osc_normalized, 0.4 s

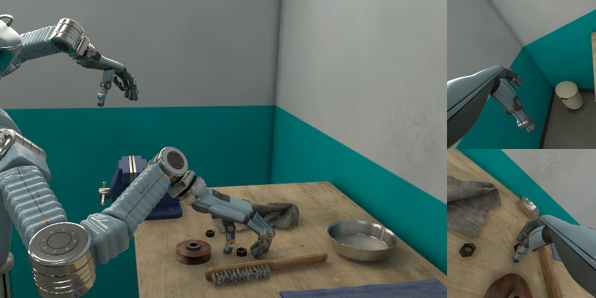R 332 -571 16, 0 0 -100, 56 -83 0, 41, tips 16 61 128, 25 118 128, 6 118 127, -11 119 122, -27 122 106. L 534 -14 252, 0 0 -100, -100 0 0, 108, tips 16 -23 126, 25 -155 127, 6 -155 127, -11 -156 122, -28 -156 103. Camera -475 -1027 500, 81 51 -27, 54 -84 3

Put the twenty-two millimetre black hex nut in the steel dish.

[0.000, 0.000, -0.011, 0.000, 0.000, 0.000, 0.34, 0.000, 0.020, -0.006, -0.001, -0.036, -0.004, 0.000, -0.034, -0.003, 0.000, -0.030, 0.000, 0.000, -0.030, 0.000, 0.000, 0.000, 0.000, 0.000, 0.000, 0.000, -1.00, 0.000, 0.000, 0.000, 0.000, 0.000, 0.000, 0.000, 0.000, 0.000, 0.000, 0.000, 0.000, 0.000, 0.000, 0.000]
